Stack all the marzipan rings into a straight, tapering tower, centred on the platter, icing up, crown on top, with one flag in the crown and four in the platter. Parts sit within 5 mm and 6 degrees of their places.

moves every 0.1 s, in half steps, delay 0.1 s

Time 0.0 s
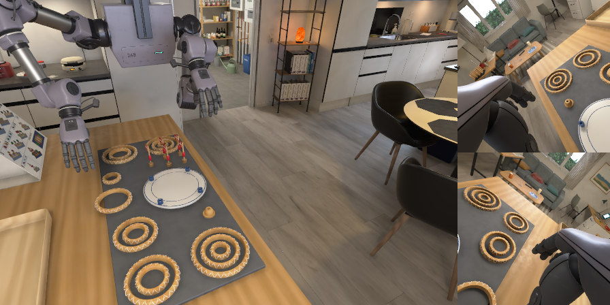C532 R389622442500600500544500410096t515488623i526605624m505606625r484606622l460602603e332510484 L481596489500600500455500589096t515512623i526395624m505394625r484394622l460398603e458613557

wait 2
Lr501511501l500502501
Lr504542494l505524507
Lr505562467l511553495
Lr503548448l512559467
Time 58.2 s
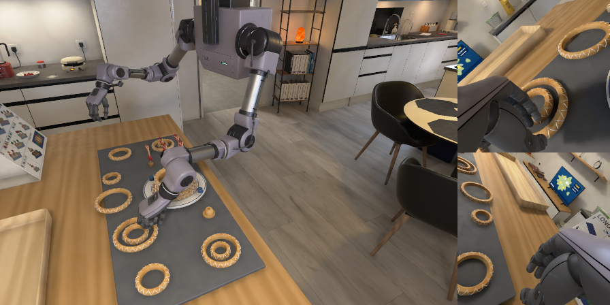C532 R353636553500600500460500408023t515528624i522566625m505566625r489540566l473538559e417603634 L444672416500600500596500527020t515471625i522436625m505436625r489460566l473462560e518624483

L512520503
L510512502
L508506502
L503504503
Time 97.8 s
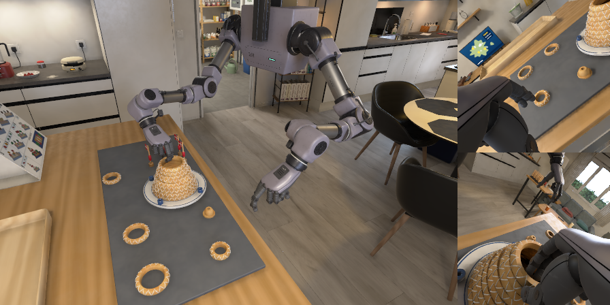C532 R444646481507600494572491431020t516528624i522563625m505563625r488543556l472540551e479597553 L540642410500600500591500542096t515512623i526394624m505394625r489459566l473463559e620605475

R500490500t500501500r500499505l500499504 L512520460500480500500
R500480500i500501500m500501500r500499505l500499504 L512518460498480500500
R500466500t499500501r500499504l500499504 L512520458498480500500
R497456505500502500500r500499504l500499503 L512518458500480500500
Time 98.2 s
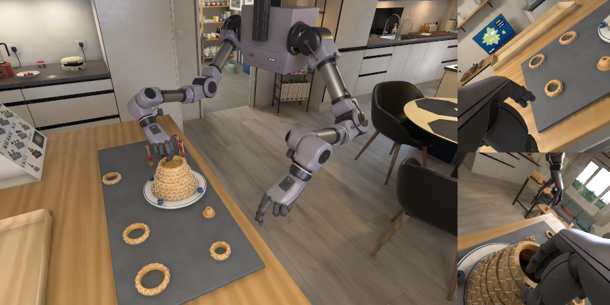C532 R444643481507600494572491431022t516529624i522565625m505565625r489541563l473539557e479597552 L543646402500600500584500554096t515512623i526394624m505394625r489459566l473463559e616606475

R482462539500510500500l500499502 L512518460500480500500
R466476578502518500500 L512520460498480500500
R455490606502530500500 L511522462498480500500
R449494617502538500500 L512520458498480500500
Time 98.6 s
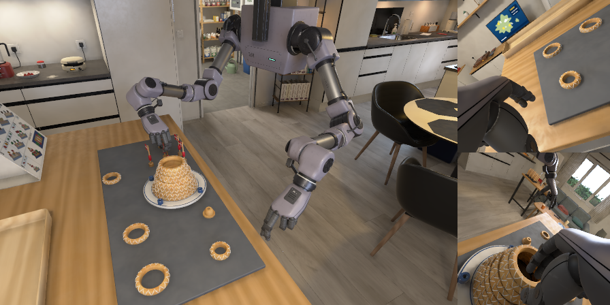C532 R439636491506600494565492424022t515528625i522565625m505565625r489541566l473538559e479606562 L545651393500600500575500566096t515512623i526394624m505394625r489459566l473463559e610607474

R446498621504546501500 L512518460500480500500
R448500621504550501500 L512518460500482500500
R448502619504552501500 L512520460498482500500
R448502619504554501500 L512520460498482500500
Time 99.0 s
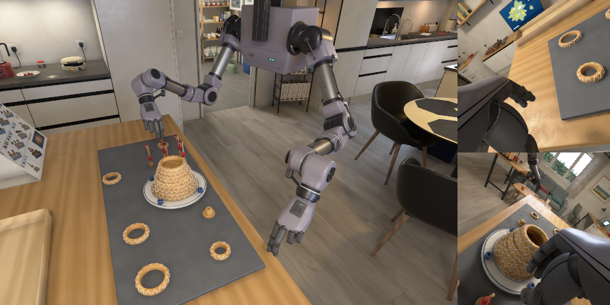C532 R428635516503600494536494407022t515528625i522565625m505565625r489541566l473538559e477618586 L548654384500600501565500576096t515512623i526394624m505394625r489459566l473463559e604608472

R447500617504552501500 L509520461498482500500
R449502617504552501500 L512516460498484500500
R446502619504552499500 L511516464500486500500
R448504619504550499500 L510516467500488500500
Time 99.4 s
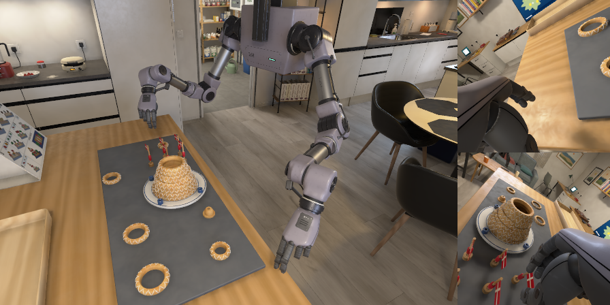C532 R417636541500600496498496400022t515528625i522565625m505565625r489541566l473538559e473620616 L550658376499600500556500583096t515512623i526394624m505394625r489459566l473463559e597606469

R447502615504546501500 L507514471499490498500
R449502615504542501500 L507512473499492498500
R458502597502532499500 L505510479498494500500
R467502574502522499500 L504508483498496500500
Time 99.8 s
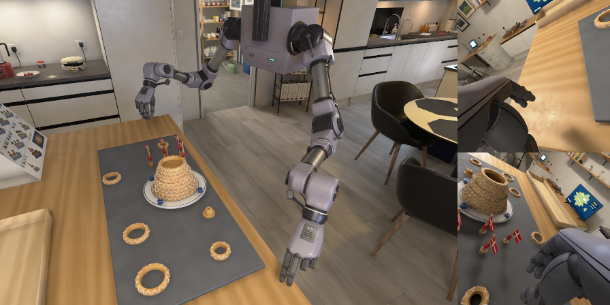C532 R407636565500600499467499406022t515528625i522565625m505565625r489541566l473538559e468608646 L552661370500600501550499587096t515512623i526394624m505394625r489459566l473463559e591604466

R482502541
L501500496
hold
hold
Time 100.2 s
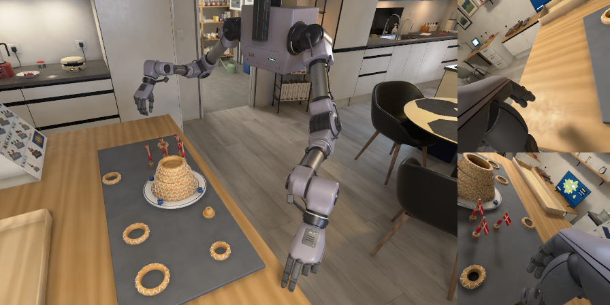C532 R404636572500600500461500408022t515528625i522565625m505565625r489541566l473538559e467603653 L552662368500600500549500587096t515512623i526394624m505394625r489459566l473463559e590604466

B501499499
B508496494
B519491483
B532484471
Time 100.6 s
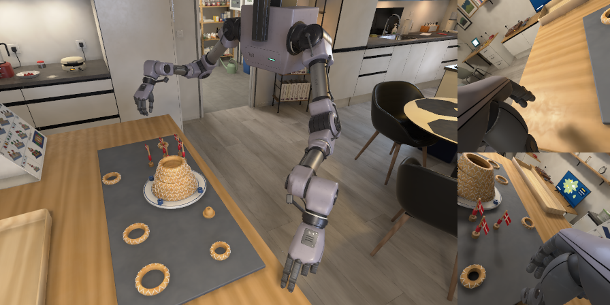C532 R402637574500600500460500409022t515528625i522565625m505565625r489541566l473538559e465603654 L549662368500600500550500587096t515512623i526394624m505394625r489459566l473463559e584604464

R494496501 B543478461
B550473455
B554471451
B553472452
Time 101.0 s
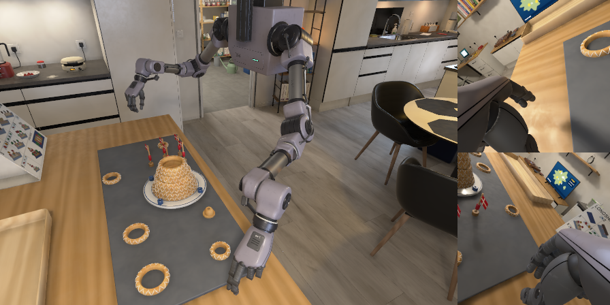C532 R382636587500600500449500414022t515528625i522565625m505565625r489541566l473538559e454603660 L503662366500600500560500580096t515512623i526394624m505394625r489459566l473463559e548604457

B548475456
B540479463
B529485474
B516492485
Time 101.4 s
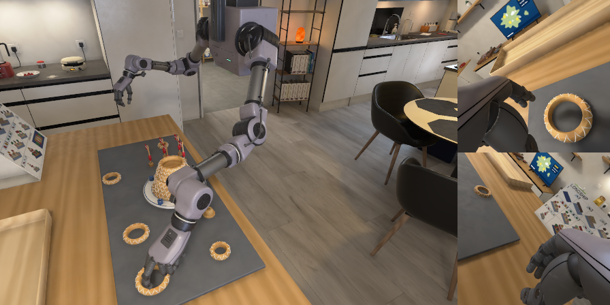C532 R363636604500600500439500421022t515528625i522565625m505565625r489541566l473538559e444603667 L457662369500600500569500573096t515512623i526394624m505394625r489459566l473463559e516604454

hold
hold
hold
hold
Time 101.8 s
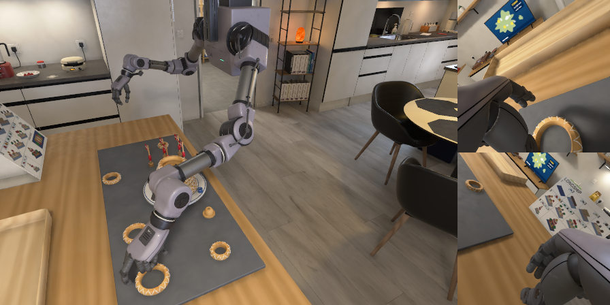C532 R362636606500600500438500422022t515528625i522565625m505565625r489541566l473538559e444603667 L452662370500600500570500571096t515512623i526394624m505394625r489459566l473463559e514604454

hold
hold
L502518500
L504536501
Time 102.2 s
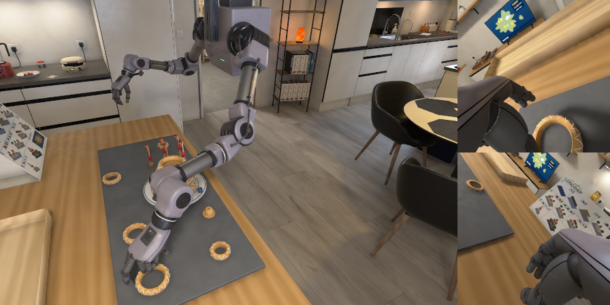C532 R362636606500600500438500422022t515528625i522565625m505565625r489541566l473538559e444603667 L452662370500600500570500571096t515512623i526394624m505394625r489459566l473463559e513604454

L506550501
L504552499500498500500
L502546500
L500532500500500500500
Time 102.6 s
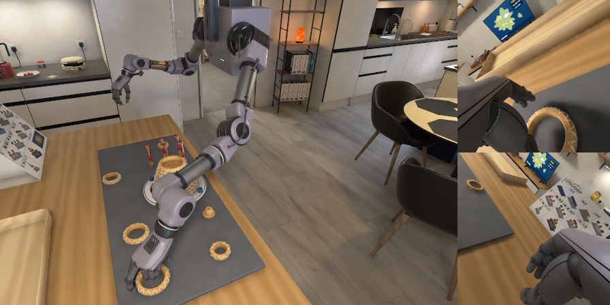C532 R362636606500600500438500422022t515528625i522565625m505565625r489541566l473538559e444603667 L452672370500600500569500572096t515512623i526394624m505394625r489459566l473463559e508603455

L500516500
L500506500
hold
hold
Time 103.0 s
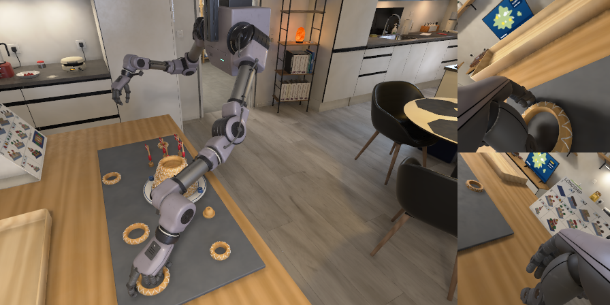C532 R362636606500600500438500422022t515528625i522565625m505565625r489541566l473538559e444603667 L453676370500600500570500572096t515512623i526394624m505394625r489459566l473463559e507603455

hold
hold
L502500500
hold
hold
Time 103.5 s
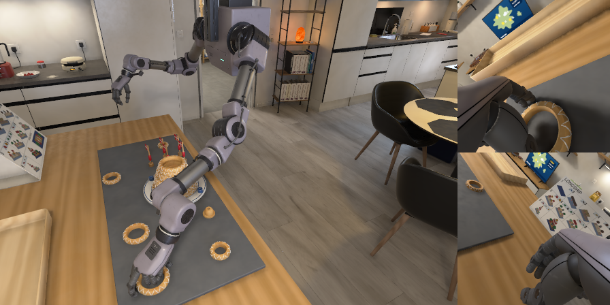C532 R362636606500600500438500422022t515528625i522565625m505565625r489541566l473538559e444603667 L453675370500600500570500572096t515512623i526394624m505394625r489459566l473463559e507603455

hold
Lt500499500i500504501m500502500
Lt500496501i499507501m500505500
Lt500495501i499507500m500506500
Lt500493501i500505500m500506500
Lt500493500i500505500m500506500
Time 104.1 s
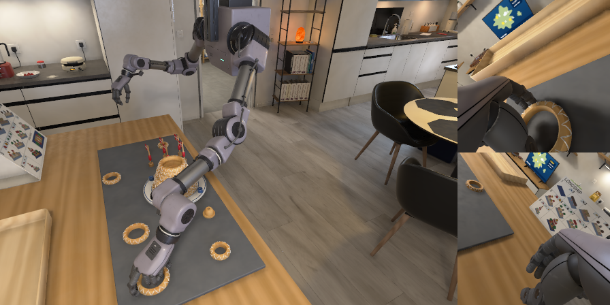C532 R362636606500600500438500422022t515528625i522565625m505565625r489541566l473538559e444603667 L453675370500600500570500572091t515507624i525402625m505400625r489459566l473463559e507603455

Lt500499500i500502500m500506500
Lm500501500
Lt500492502i500503501m500501501
Lt501486502i500505501m500502500r500500498l500500498
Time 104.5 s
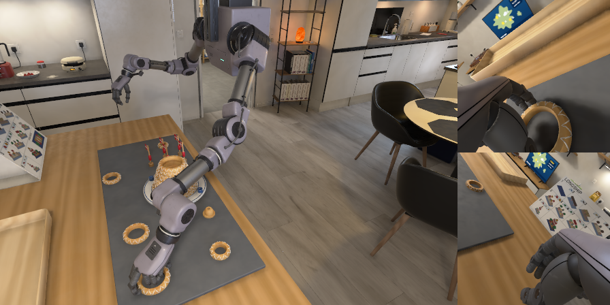C532 R362636606500600500438500422022t515528625i522565625m505565625r489541566l473538559e444603667 L453676370500600500570500572088t515506624i525403625m505403625r489459566l473463559e507603455

Lt501484502i499507501m500506500r500500497
Li499508501r500500497l500500497
Lr500500497
Lr500500497l500500498
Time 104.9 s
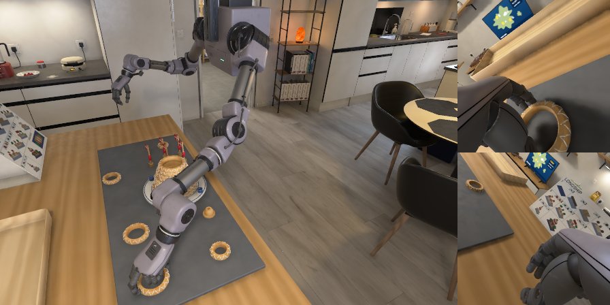C532 R362636606500600500438500422022t515528625i522565625m505565625r489541566l473538559e444603667 L453675370500600500570500572085t515503625i525404625m505404625r489459562l473462556e507603455

Lr500500497l500500498
hold
L500498500t500488501r500499497l500499498
L500492500
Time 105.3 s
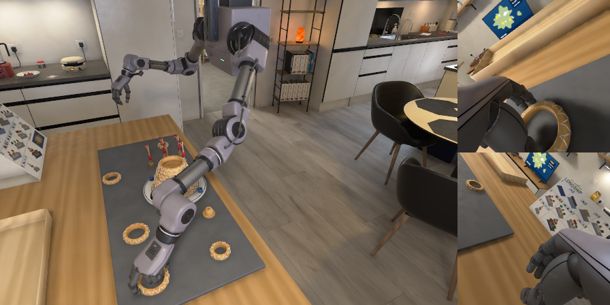C532 R362636606500600500438500422022t515528625i522565625m505565625r489541566l473538559e444603667 L453675370500600500570500572084t515503625i525404625m505404625r488459559l473462554e507603455

L502482500
L500468498r500499498l500499498
L501458504
L500450533500504500500
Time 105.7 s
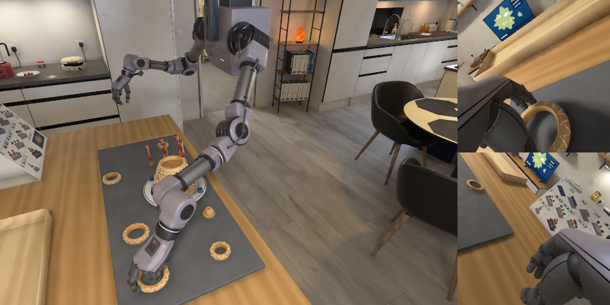C532 R362636606500600500438500422022t515528625i522565625m505565625r489541566l473538559e444603667 L453669370500600500570500572084t514503624i525404625m505404625r488458556l472461552e512604455

L499450570500510500500
L501454599500516500500
L499452613502520500500
L498456617502522500500
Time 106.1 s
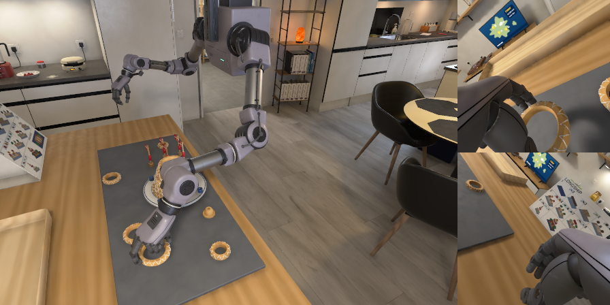C532 R362636606500600500438500422022t515528625i522565625m505565625r489541566l473538559e444603667 L453659389500600499576500565084t514503624i525404625m505404625r488458555l472461551e531611460

L498456619502524500500
L498460619502526500500
L498460617502528500500t502489501r500499500l500499499
L498460619502530500500
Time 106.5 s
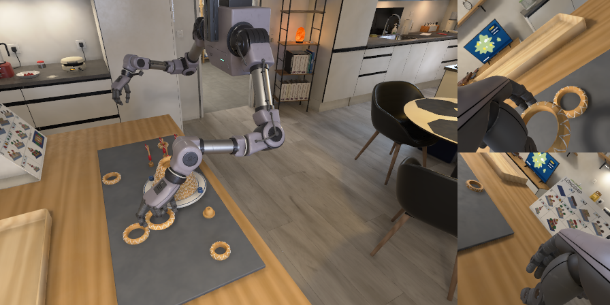C532 R362636606500600500438500422022t515528625i522565625m505565625r489541566l473538559e444603667 L453650413500600499587501550084t514503624i525404625m505404625r488457555l472460551e544613466

L498462619502530499500
L497462621502528499500
L497464621502528500500
L500466619502526500500
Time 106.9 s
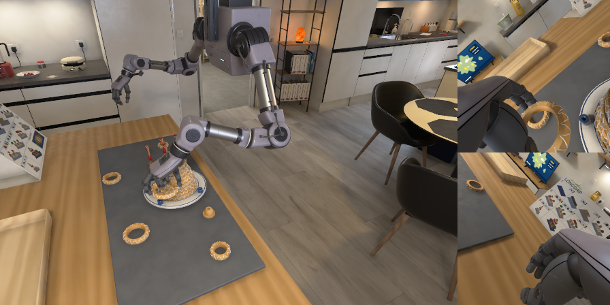C532 R362636606500600500438500422022t515528625i522565625m505565625r489541566l473538559e444603667 L452642438500600499595500532084t515503624i525404625m505404625r488457555l472460550e548617474

L498468619502526500500
L498470619502524500500
L496476616502522499500
L497492598502516499500
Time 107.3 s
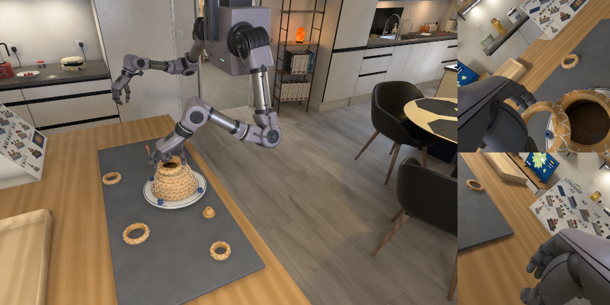C532 R362636606500600500438500422022t515528625i522565625m505565625r489541566l473538559e444603667 L453636463500600499599500516084t515503624i525404625m505404625r488457555l472460550e540627497

L495504573502512500500
L498508541
L499504514
Lt500489501
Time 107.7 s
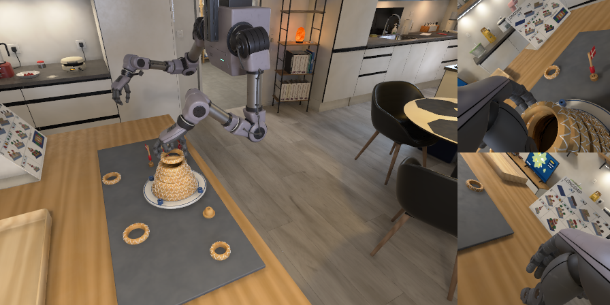C532 R362636606500600500438500422022t515528625i522565625m505565625r489541566l473538559e444603667 L452637473499600500599501510084t515503624i525404625m505404625r488457555l472460550e533630513

hold
hold
hold
L499512498504500501500
L497526497506500501500
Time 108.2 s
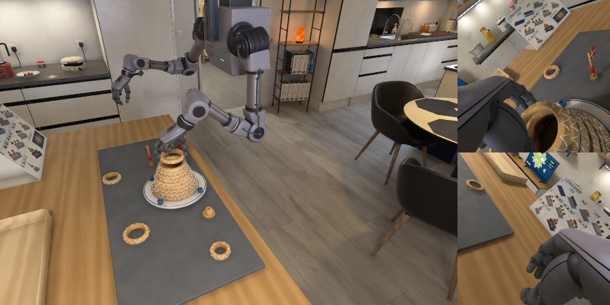C532 R362636606500600500438500422022t515528625i522565625m505565625r489541566l473538559e444603667 L452637473499600500599501510084t515503624i525404625m505404625r488457555l472460550e533630512

L499528496
L498524500502500500500
L500514500
L500504500
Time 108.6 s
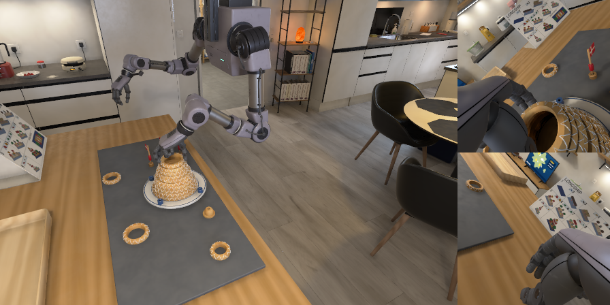C532 R362636606500600500438500422022t515528625i522565625m505565625r489541566l473538559e444603667 L452642472499600503599501510084t515503624i525404625m505404625r488457555l472460550e537629511

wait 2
Lt500491501i500505501m500504500
Lt500497500i500502500m500501500
Lt500501500i500499500m500499500
L500500500
Li500499500m500499500
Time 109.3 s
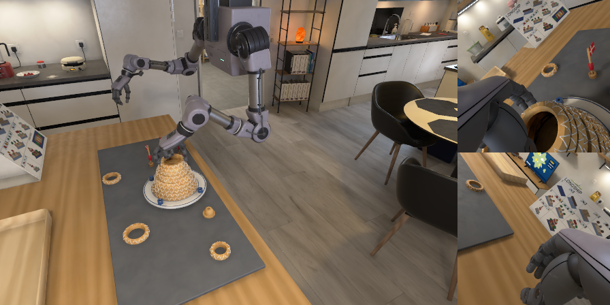C532 R362636606500600500438500422022t515528625i522565625m505565625r489541566l473538559e444603667 L452642472499600503599501510088t514505624i525402625m505402625r488457555l472460550e537629511

Lt500500501i500499500m500499500
Lt500502500i500497500m500497500
Lt501506499i501494500m500493500r500501503l500501503
Lt501506498i501494499m500493500r500503506l500501504
Lt501504499r500503506l500501504
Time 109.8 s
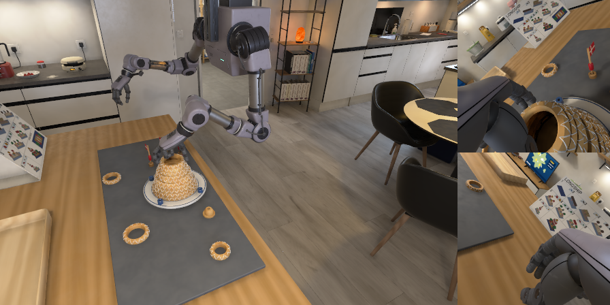C532 R362636606500600500438500422022t515528625i522565625m505565625r489541566l473538559e444603667 L452642472499600503599501510096t515510623i526395625m505396625r488458559l472461553e537629511

Lr500502506l500501505
Lr500500504l500501504
Lr500500503l500501504
hold
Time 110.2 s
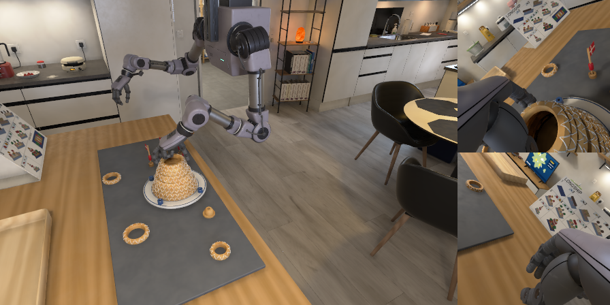C532 R362636606500600500438500422022t515528625i522565625m505565625r489541566l473538559e444603667 L452642472499600503599501510096t515512623i525399626m505394625r489460565l473462559e537629511

Lr500500501
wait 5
L500498500
L500492500
L500480500
L500466500
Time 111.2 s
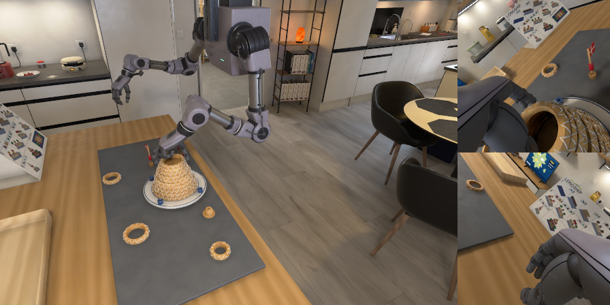C532 R362636606500600500438500422022t515528625i522565625m505565625r489541566l473538559e444603667 L452641472499600503599501510096t515512623i525399626m505394625r489460566l473462560e536629511

L498458493
L485476461500502500500
L471500425500504500500
L462524396498506500500
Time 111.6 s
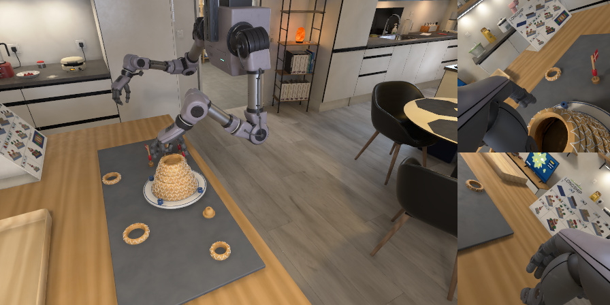C532 R362636606500600500438500422022t515528625i522565625m505565625r489541566l473538559e444603667 L450635468499600503600501509096t515512623i525399626m505394625r489460566l473462560e535628496

L457542389498508500500
L457552391500510500500
L457556389498510501500
L457558389498510501500
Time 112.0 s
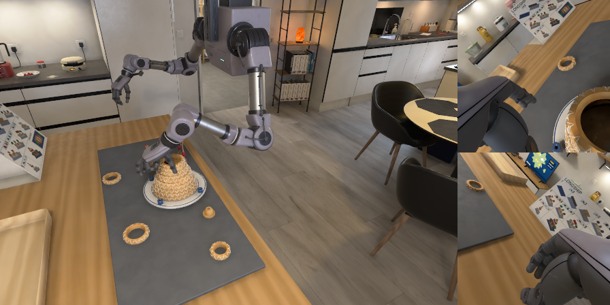C532 R362636606500600500438500422022t515528625i522565625m505565625r489541566l473538559e444603667 L441644445500600502600500503096t515512623i525399626m505394625r489460566l473462560e532621476

L458562393498510501500
L460564395498510501500
L461566400496508501500
L467558418496506501500
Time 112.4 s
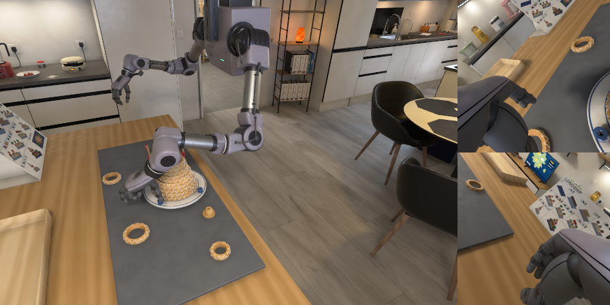C532 R362636606500600500438500422022t515528625i522565625m505565625r489541566l473538559e444603667 L433657422500600502600500496096t515512623i525399626m505394625r489460566l473462560e517615467

L474548438498506501500
L487528468
hold
L500504502
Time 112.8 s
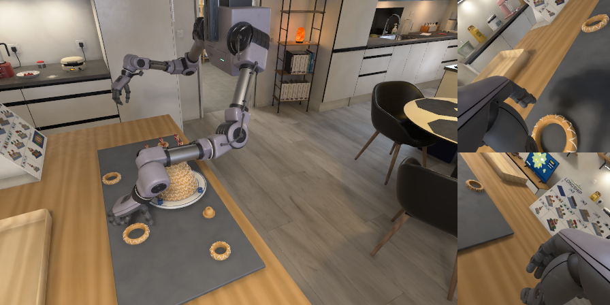C532 R362636606500600500438500422022t515528625i522565625m505565625r489541566l473538559e444603667 L428664411500600501600500493096t515512623i525399626m505394625r489460566l473462560e509611464

hold
L500504500t500496501i500499499m500502500
L500514500t500494501i500498499m500501500
L502528500t500497501i500499499m500503500
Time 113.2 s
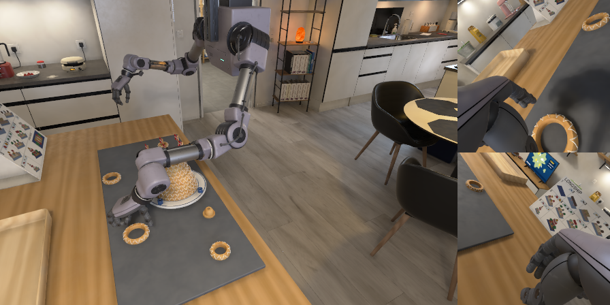C532 R362636606500600500438500422022t515528625i522565625m505565625r489541566l473538559e444603667 L428665411500600500600500493096t515510624i525401626m505395625r489460566l473462560e508611464

L501538502
L502540500m500502500
L502534500
L500524500
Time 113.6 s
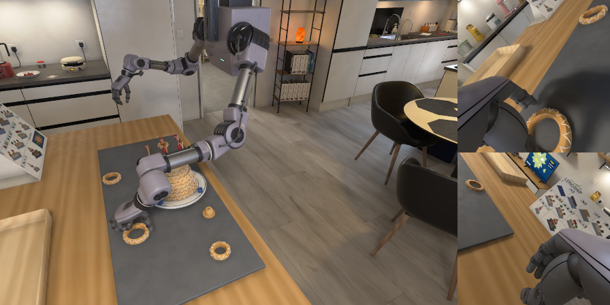C532 R362636606500600500438500422022t515528625i522565625m505565625r489541566l473538559e444603667 L429673411500600500600500493093t515508624i525403627m505398625r489460566l473462560e506612465

L500512500
L500506500
hold
hold
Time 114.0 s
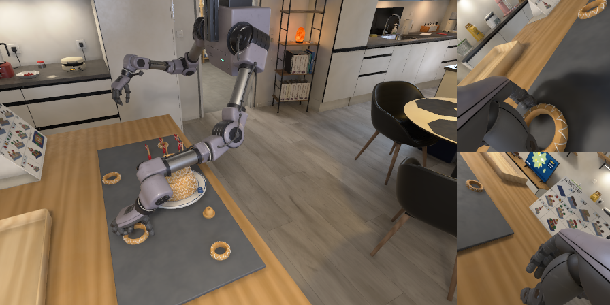C532 R362636606500600500438500422022t515528625i522565625m505565625r489541566l473538559e444603667 L429675412500600500600500493093t515508624i525403627m505398625r489460566l473462560e506612466

Lt500498500i501495498m500502500
Lt500494500i500498498m500505500
Lm500505500
Lt499495500m500505500
Lt499495500m500505500
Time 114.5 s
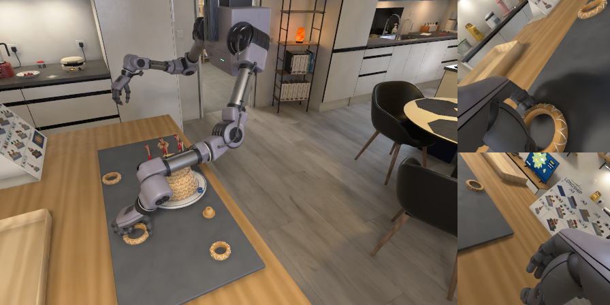C532 R362636606500600500438500422022t515528625i522565625m505565625r489541566l473538559e444603667 L429675412500600500600500493083t515502624i525405627m505403625r489460566l473462560e506612466

Lt500495500i500496498m500505500
Lt500495500i501492498m500505500
Lt500497500i501493498m500501500
Lt500493501i500497499m500503500r500500499l500500499
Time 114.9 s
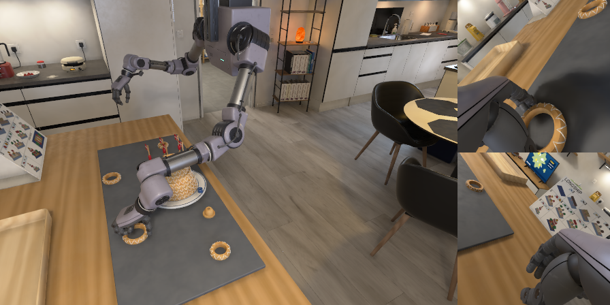C532 R362636606500600500438500422022t515528625i522565625m505565625r489541566l473538559e444603667 L429675412500600500600500493081t515499624i525399626m505406625r489460566l473462560e506612466

Lt500489501i500503501m500506500r500500497l500500497
Lt500489501m500507500
Lt500489500i500503501m500509500r500500497l500500498
Lr500500497l500500498
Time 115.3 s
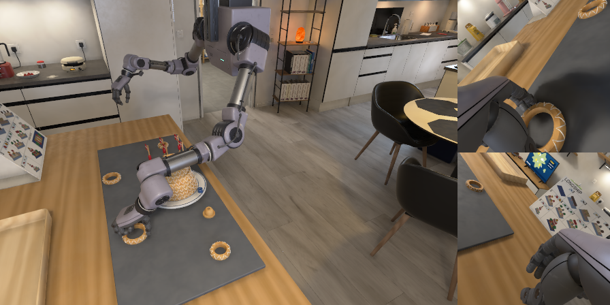C532 R362636606500600500438500422022t515528625i522565625m505565625r489541566l473538559e444603667 L429675412500600500600500493077t515496625i525402627m505406625r489460563l473462557e506612466

Lt500491500l500500498
Li500501500r500500497l500500498
L500498500
L500492500r500499497l500499498
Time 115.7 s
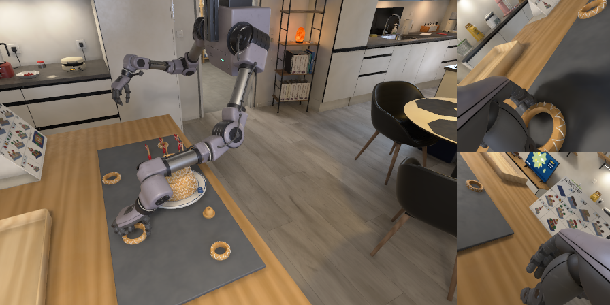C532 R362636606500600500438500422022t515528625i522565625m505565625r489541566l473538559e444603667 L429675412500600500600500493076t515495625i525404627m505406625r489460559l473462554e506612466

L500482500
L500470500
L501456504t500491500i500501500m500509499r500499499l500499498
L509442523
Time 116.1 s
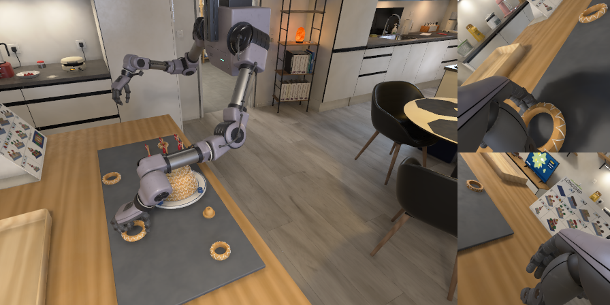C532 R362636606500600500438500422022t515528625i522565625m505565625r489541566l473538559e444603667 L429669412500600500600500493075t515495625i525404627m505406625r488459557l473461552e508612465

L518430545500502500500
L527426568500506500500
L531426577500508500500
L535426585502508499500
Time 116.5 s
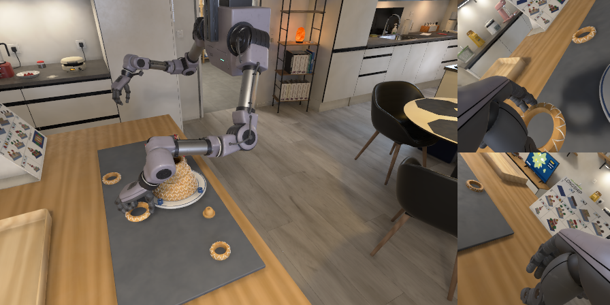C532 R362636606500600500438500422022t515528625i522565625m505565625r489541566l473538559e444603667 L433654424499600499599500490075t515496625i525404627m505407625r488458556l472461551e522616468

L536428589502510499500
L536432589502510500500
L535436591502510500500
L536444595502510499500
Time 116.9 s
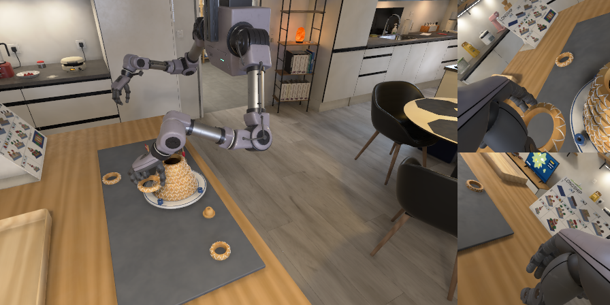C532 R362636606500600500438500422022t515528625i522565625m505565625r489541566l473538559e444603667 L441640443499600499599501483075t515496625i525404627m505407625r488458556l472461551e534617470

L538452598502508499500
L539468600502508500500
L539482602502508500500
L532498586
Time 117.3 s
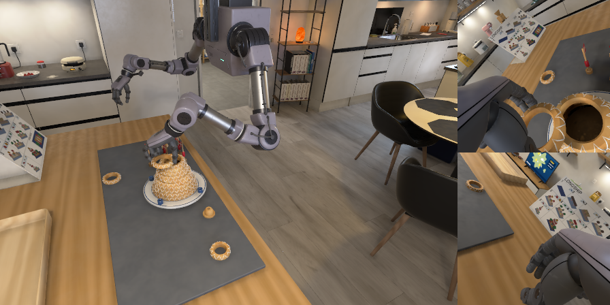C532 R362636606500600500438500422022t515528625i522565625m505565625r489541566l473538559e444603667 L449632463499600499597501477075t515496625i525404627m505407625r488458556l472461551e541621479

L525506566502504499500
L514508534
hold
L498500500
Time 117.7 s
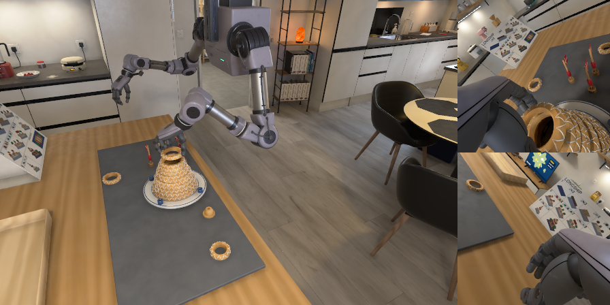C532 R362636606500600500438500422022t515528625i522565625m505565625r489541566l473538559e444603667 L453633472499600500597500476075t515496625i525404627m505407625r488458556l472461551e541625490

L498500500
hold
Lt499490500m500509500r500499499l500499500
hold
